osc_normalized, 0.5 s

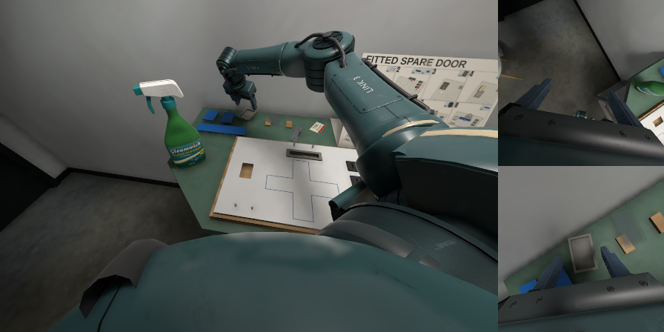R 659 -366 55, 23 -41 -88, -87 -49 0, 72. L 396 302 310, 46 7 -88, 14 -99 -1, 105. Base. Head -31 49. Camera 95 -40 418, 56 -34 -76, -52 -86 0

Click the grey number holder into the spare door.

[0.027, -0.045, -0.229, 0.000, 0.000, 0.000, -0.31, 0.000, 0.000, 0.000, 0.000, 0.000, 0.000, -0.91, 0.000, 0.000, 0.000, 0.000, 0.000]
